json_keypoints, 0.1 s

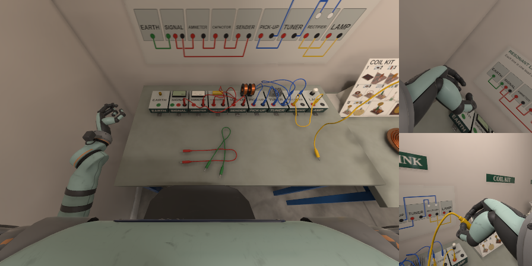R 371 -564 366, 79 34 -51, 56 -73 39, 0, tips 15 30 89, 16 47 90, 5 38 52. L 433 290 200, 76 -65 0, -65 -76 -1, 11, tips 15 -23 90, 14 -57 91, 5 -37 62. Base. Head 0 55. Camera 103 -1 577, 50 0 -86, 0 -100 0
{"right": {"points": [276.5, -604.0, 428.2, 365.5, -556.4, 362.5, 376.8, -571.0, 370.3], "thumb": [15.5, 29.9, 89.2], "index": [15.8, 46.8, 90.0], "middle": [5.3, 37.5, 52.3]}, "left": {"points": [341.7, 368.1, 200.0, 422.8, 278.3, 200.0, 443.1, 302.2, 200.1], "thumb": [14.6, -22.8, 90.1], "index": [14.3, -56.8, 91.2], "middle": [5.4, -36.7, 62.2]}, "base": [0.0, 0.0, 0.000], "head": [0.001, 0.962]}

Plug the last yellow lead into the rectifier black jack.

{"right": {"points": [300.9, -597.3, 378.8, 397.4, -554.1, 321.1, 406.8, -570.3, 328.0], "thumb": [18.5, 47.6, 79.6], "index": [19.8, 29.5, 75.8], "middle": [5.3, 37.6, 52.2]}, "left": {"points": [341.7, 368.1, 199.7, 422.8, 278.2, 199.7, 443.2, 302.1, 199.8], "thumb": [14.5, -22.9, 90.1], "index": [13.8, -57.4, 90.9], "middle": [5.4, -36.8, 61.6]}, "head": [0.000, 0.960]}
